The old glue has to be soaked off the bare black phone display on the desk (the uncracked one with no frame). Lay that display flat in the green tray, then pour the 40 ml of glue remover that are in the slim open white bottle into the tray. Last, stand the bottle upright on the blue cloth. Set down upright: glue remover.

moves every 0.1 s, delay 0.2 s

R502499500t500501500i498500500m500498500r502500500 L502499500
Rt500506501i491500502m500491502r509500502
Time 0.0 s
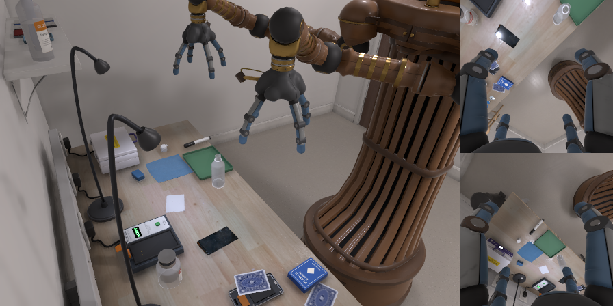C534 R472617586500600500549500413195t500390679i609500679m500609679r391500679e540590652 L537616453500600500451500587195t500610679i610500679m500390679r390500679e589589531

Rt500531508i480500505m500489502r520500505
Rt500531508i480500505m500489503r520500505
R501498499t500531505i480500503m500491501r520500503
Rt500535499i480500502m500492500r520500502
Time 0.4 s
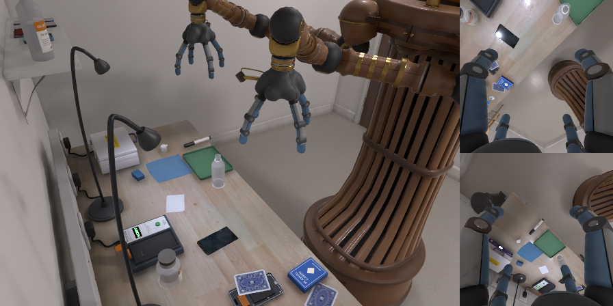C534 R472617586500600500549500413163t500416686i592500683m500599681r408500683e540590652 L537615453500600500451500587195t500610679i610500679m500390679r390500679e589589531

Rt500539494i480500501m500494500r520500501
Rt500538490i481500500m500493500r519500500
Rt500536485i486500499m500493500r514500499
Rt500532481i490500498m500493499r510500498
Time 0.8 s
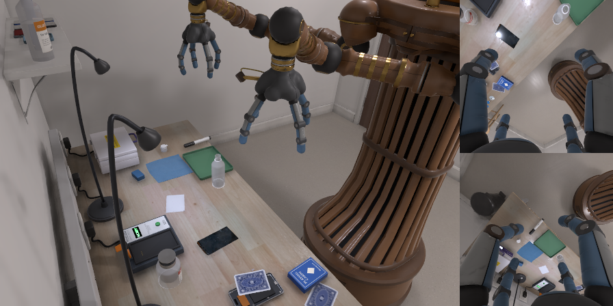C534 R472617585500600500549500413108t500462681i568500685m500590682r432500685e540590652 L537615453500600500451500587195t500610679i610500679m500390679r390500679e589589531

Rt500526485i492500498m500494499r508500498
Rt500521488i493500498m500494499r507500498
Rt500517489i494500497m500494498r506500497
Rt500517488i495500497m500494498r505500497
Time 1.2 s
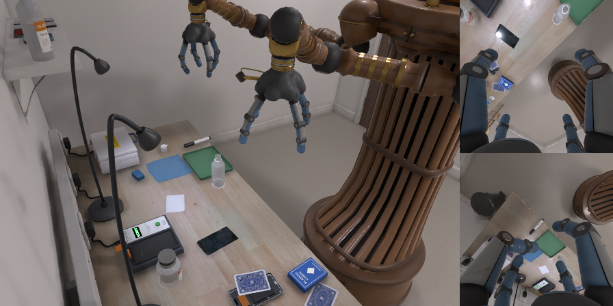C534 R472617585500600500549500413062t500500662i557500683m500581681r443500683e540590652 L537615453500600500451500587195t500610679i610500679m500390679r390500679e589589531

Rt500518480i495500497r505500497
Rt500519476
R503498499t500517477
Rt500510483
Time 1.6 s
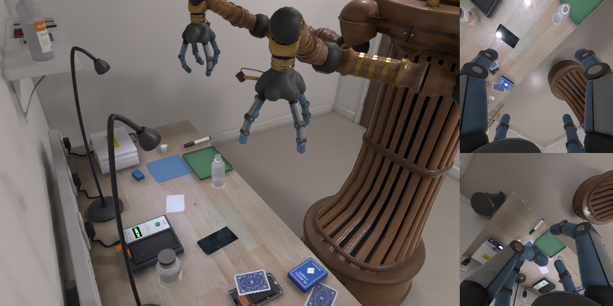C534 R472617585500600500549500413031t500524639i550500679m500575679r450500679e540590652 L537615453500600500451500587195t500610679i610500679m500390679r390500679e589589531

Rt500505489
Rt500501495
hold
R502499499 L502500498
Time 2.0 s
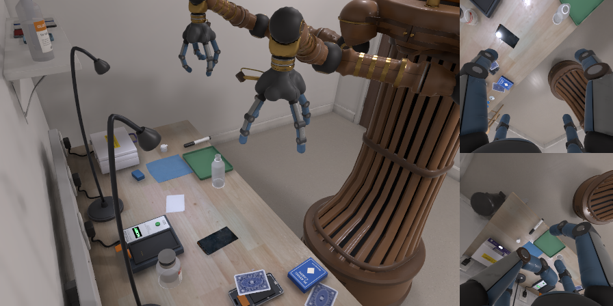C534 R473617585500600500549500413021t500534621i550500679m500575679r450500679e540590652 L537615453500600500451500587195t500610679i610500679m500390679r390500679e589589531

R503500493499502501500t500500501e501494500 L505499493e499491498
R504503486498503501500e502487501 L508499486e500481498
R506506476497506501500e502482500 L514499477e501473497
R507509466495508501500e501480498 L519499468e501467493
R509512455493511501500e501474496 L524499458e501456486
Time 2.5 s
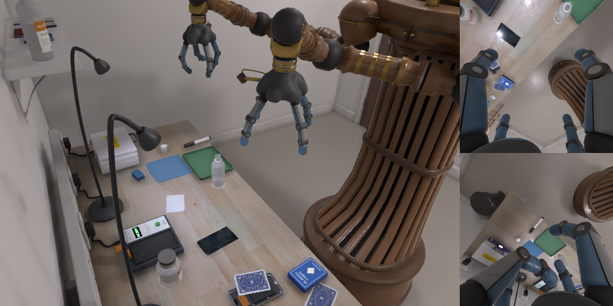C534 R473618581499600498546499411021t500534622i550500679m500575679r450500679e541584652 L539616448500600500451500587195t500610679i610500679m500390679r390500679e589581530

R510516447491513502500e497483492 L528499451e497463477
R511517442490514502500e491503488 L531499448e491482469
R510518440490514502500e487516484 L530499446e488494465
R510518441490514502500e484527481 L529499447e488496463
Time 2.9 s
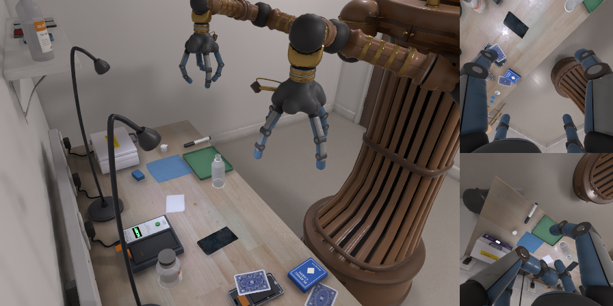C534 R476625561496599489530491405021t500534622i550500679m500575679r450500679e539577649 L549616429500600501451499587195t500610679i610500679m500390679r390500679e588567521

R511518442490514502500 L529499448e489497462
R511518442490514502500 L530499449e490497459
R511518441490515503500 L530499450e491498457
R512520439490515503500 L526499456e494497462
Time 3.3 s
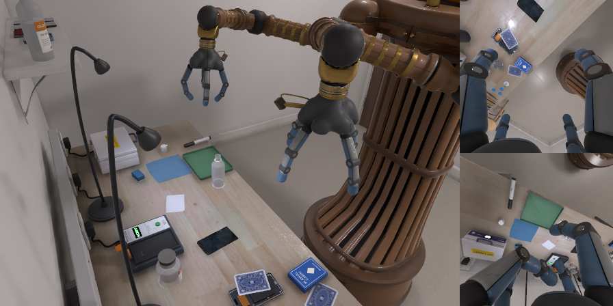C534 R480633535490597478509478403021t500534622i550500679m500575679r450500679e533586640 L561616407500600500451500587195t500610679i610500679m500390679r390500679e583564504

R512520440491514503500 L520499465
R511521441490514502500 L515500476
R510522441490514502500 L510499484
R511523441490514503500e487523462 L506499492
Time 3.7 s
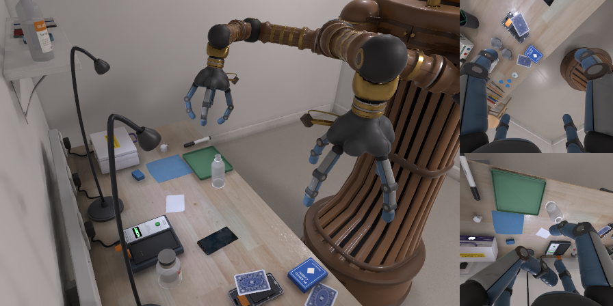C534 R483642509481593469489466407021t500534622i550500679m500575679r450500679e526593628 L571615389500600500451500587195t500610679i610500679m500390679r390500679e581563490

R512523441491514503500e488522459
R512524441491514503500e489523454
R511526440491514503500e491526451
R511525441491514503500e494527449
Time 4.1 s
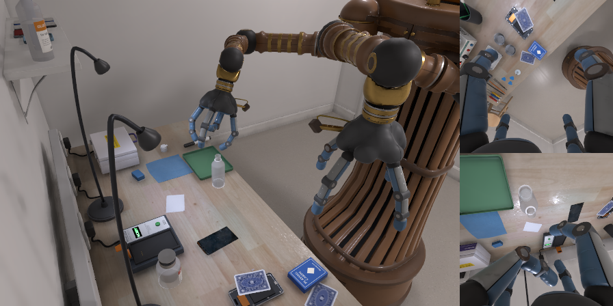C534 R487652483471588462470454416021t500534622i550500679m500575679r450500679e521602610 L573616386500600500451500587195t500610679i610500679m500390679r390500679e581563488

R511525442490514503500e498531448
R511527442490514503500e501530447
R512528443491514503500
R511527444491514503500
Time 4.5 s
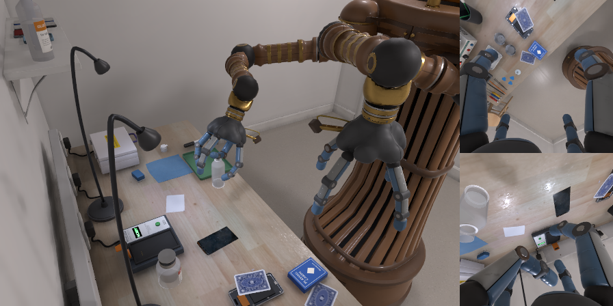C534 R490663458460582459455443431021t500534622i550500679m500575679r450500679e519613588 L572615386500600500451500587195t500610679i610500679m500390679r390500679e581563488

R510527446492513503500e512529445
R509524454493511503500e513523451
R508519463494509503500e513519460
R506513475495507502500e510513472
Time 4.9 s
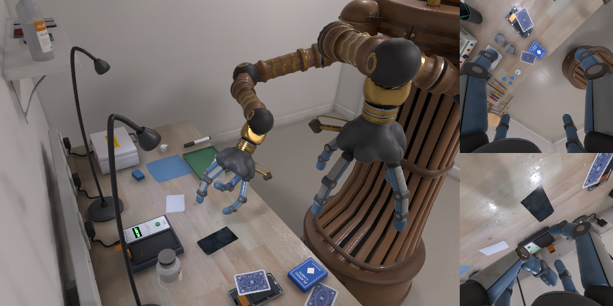C534 R494675434450576459445435448021t500534622i550500679m500575679r450500679e523624565 L572615386500600500451500587195t500610679i610500679m500390679r390500679e581563488

R504507484497504502500
R502503493498502501500
R502500498
hold
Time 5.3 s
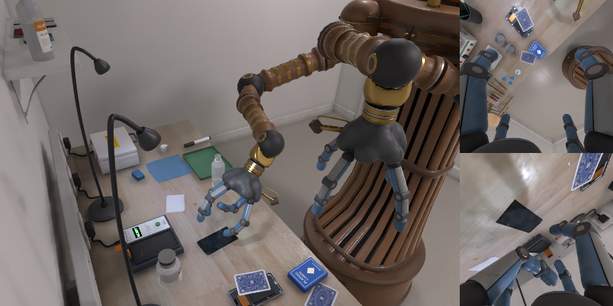C534 R495681424444573459442431456021t500534622i550500679m500575679r450500679e526628556 L573616386500600500451500587195t500610679i610500679m500390679r390500679e581563488

hold
hold
hold
hold
R500500501
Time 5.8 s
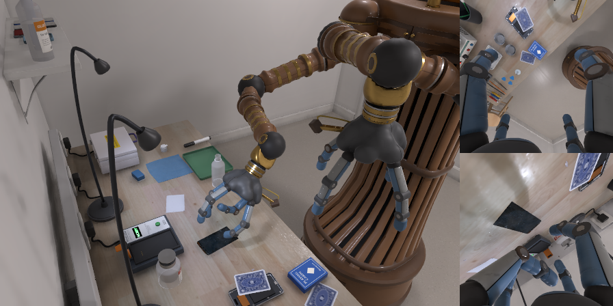C534 R496681424444572459442431457021t500534622i550500679m500575679r450500679e526628557 L573616386500600500451500587195t500610679i610500679m500390679r390500679e581563488

hold
R500499500
hold
hold
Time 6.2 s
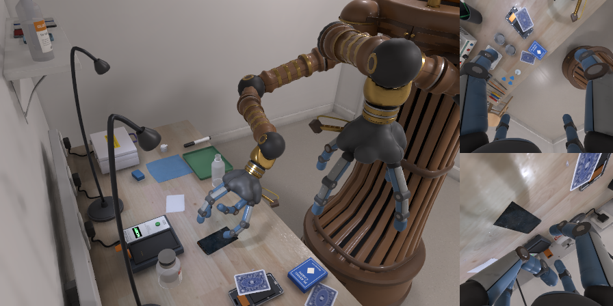C534 R495681424444572459442431457021t500534622i550500679m500575679r450500679e526628557 L573616386500600500451500587195t500610679i610500679m500390679r390500679e581563488

R501504501
R501511501
R501520501
R501526501e505513499
R501526501e505512499
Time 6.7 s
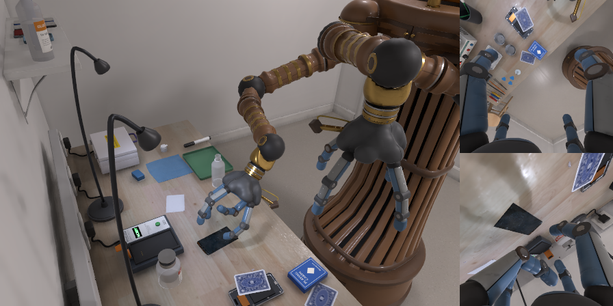C534 R495684424444572459442431457021t500534622i550500679m500575679r450500679e527631557 L573615386500600500451500587195t500610679i610500679m500390679r390500679e581563488

R501522501500499501500e505511499
R501516501 L502499501
R501509501
R501504501
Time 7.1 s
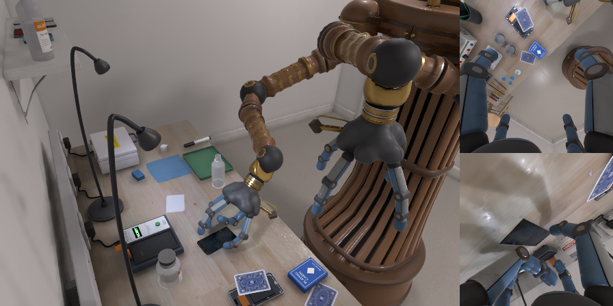C534 R495695424444572459442431457021t500534622i550500679m500575679r450500679e529635557 L573615386500600500451500587195t500610679i610500679m500390679r390500679e581563488

L501499500
Ri501498501
Ri501497501r499498501
R501500500i501496501
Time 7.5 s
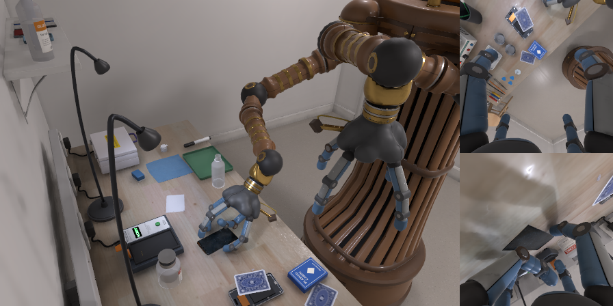C534 R495697424444572458443430457021t500534622i549501679m500575679r451501679e529636557 L573615386500600500451500587195t500610679i610500679m500390679r390500679e581563488

R501498500r499497501
R501496500i502495501r498497501
hold
Ri501498500r500501500
Ri500502499r501502499
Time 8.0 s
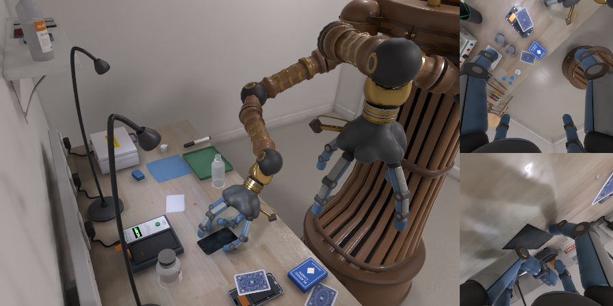C534 R495696424444572458443430457021t500534622i550497680m500575679r449498680e529636557 L573615386500600500451500587195t500610679i610500679m500390679r390500679e581563488

Ri500504498
Ri488504499r511501500
Ri492501502r508501502
R501498500i492500502r508500502
Ri492499501r509500500
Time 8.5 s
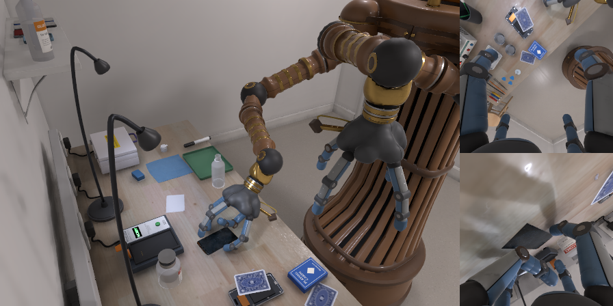C534 R495696424444572459443431457021t500534622i545501679m500575679r455500680e529636557 L573615386500600500451500587195t500610679i610500679m500390679r390500679e581563488

Ri490500500r511500499
Ri489500499r512500498
Ri490500499
Ri492500498r506500499
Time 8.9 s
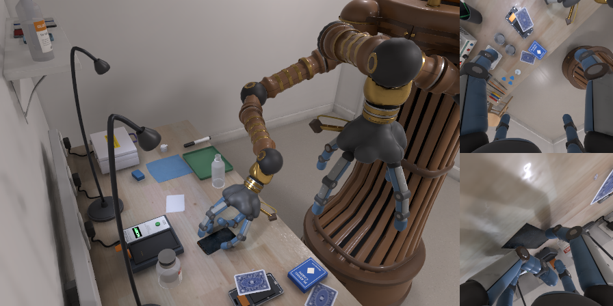C534 R495695424444572459443431457021t500534622i535500680m500575679r466500680e529636557 L573615386500600500451500587195t500610679i610500679m500390679r390500679e581563488

Ri496500499
Rr501500500
hold
hold
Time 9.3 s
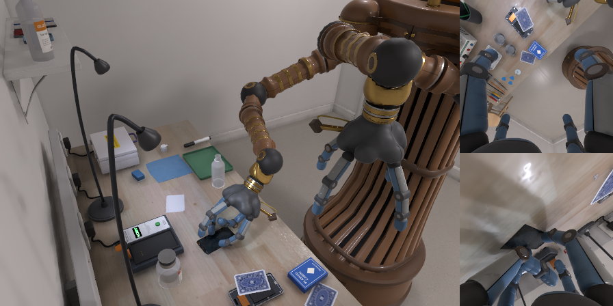C534 R495695424444572459443431457021t500534622i527500679m500575679r473500679e529636557 L573615386500600500451500587195t500610679i610500679m500390679r390500679e581563488

hold
Ri508500499r492500499
hold
Ri508500499r492500499
Ri510500500r490500500
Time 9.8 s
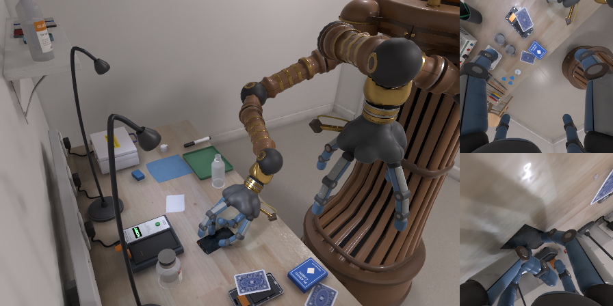C534 R495695424444572459443431457021t500534622i530500678m500575679r470500678e529636557 L573615386500600500451500587195t500610679i610500679m500390679r390500679e581563488

Ri511500501r489500501
Ri512500501r488500501
Ri510500501r491500501
hold
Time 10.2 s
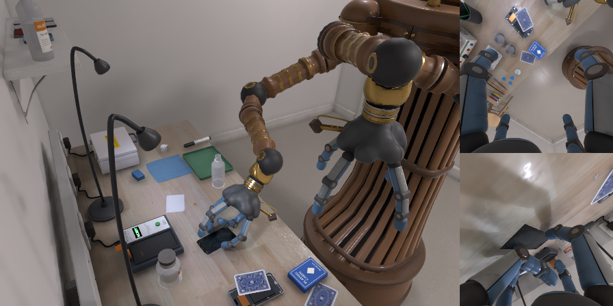C534 R495695424444572459443431457021t500534622i542500678m500575679r458500678e529636557 L573615386500600500451500587195t500610679i610500679m500390679r390500679e581563488

Rr497500500
hold
hold
hold
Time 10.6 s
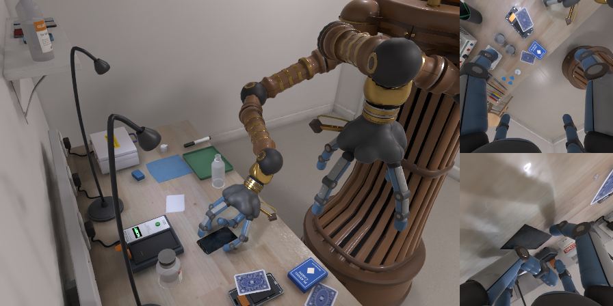C534 R495695424444572459443431457021t500534622i550500679m500575679r451500679e529636557 L573615386500600500451500587195t500610679i610500679m500390679r390500679e581563488

R501492501
R501484501
R500475501e495487498
R500470501500501500500e494484498
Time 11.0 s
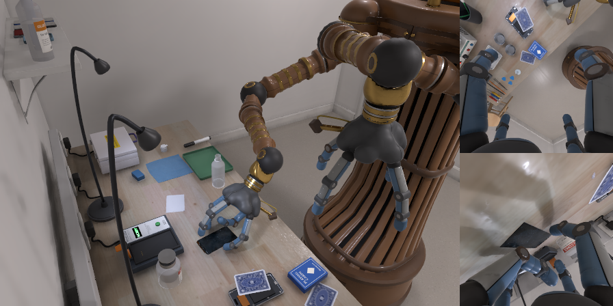C534 R495692424444572459443431457021t500534622i550500679m500575679r450500679e529634557 L573615386500600500451500587195t500610679i610500679m500390679r390500679e581563488

R500474501e496487498
R500483501
R500491501
hold
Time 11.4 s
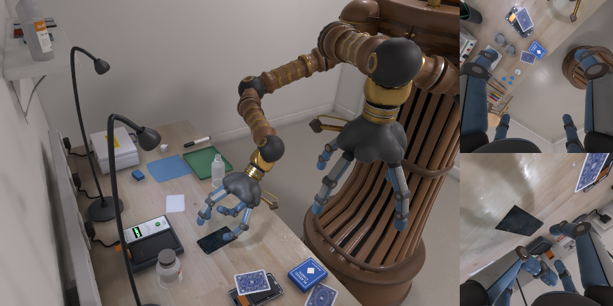C534 R495682425444572459442431457021t500534622i550500679m500575679r450500679e526629558 L573615386500600500451500587195t500610679i610500679m500390679r390500679e581563488

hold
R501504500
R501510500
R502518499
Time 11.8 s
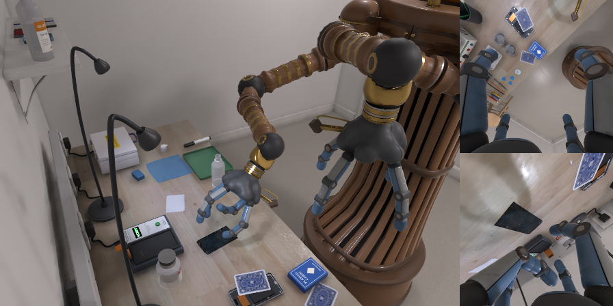C534 R495682425444572459442431457021t500534622i550500679m500575679r450500679e527629558 L573615386500600500451500587195t500610679i610500679m500390679r390500679e581563488

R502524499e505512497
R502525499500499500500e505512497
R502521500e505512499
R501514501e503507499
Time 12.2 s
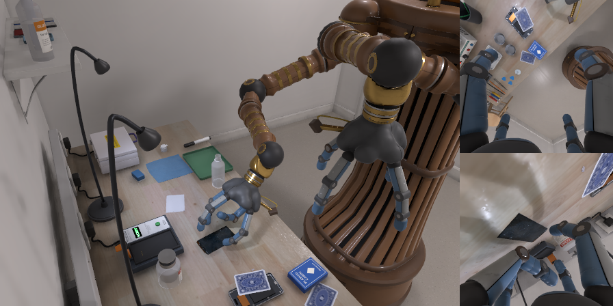C534 R495692424444572459442431457021t500534622i550500679m500575679r450500679e528634557 L573615386500600500451500587195t500610679i610500679m500390679r390500679e581563488

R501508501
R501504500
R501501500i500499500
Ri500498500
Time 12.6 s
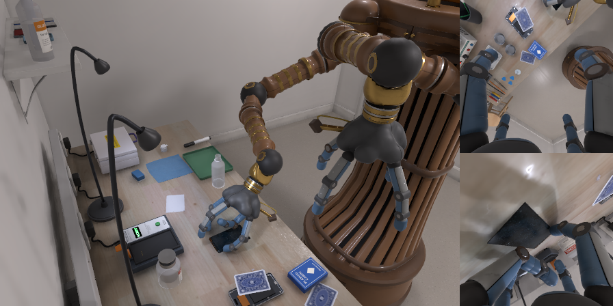C534 R495697424444572459442431457021t500534622i550501679m500575679r450501679e529636557 L573615386500600500451500587195t500610679i610500679m500390679r390500679e581563488

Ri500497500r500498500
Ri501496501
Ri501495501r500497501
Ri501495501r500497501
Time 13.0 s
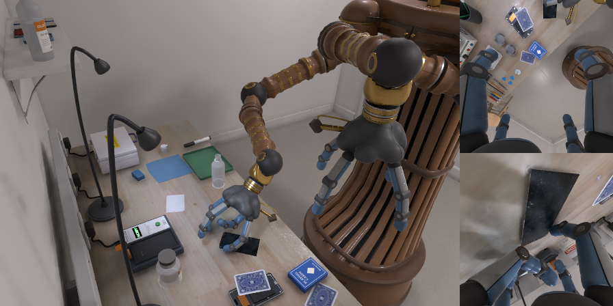C534 R495696424444572459442431457021t500534622i550501679m500575679r450500679e529636557 L573615386500600500451500587195t500610679i610500679m500390679r390500679e581563488

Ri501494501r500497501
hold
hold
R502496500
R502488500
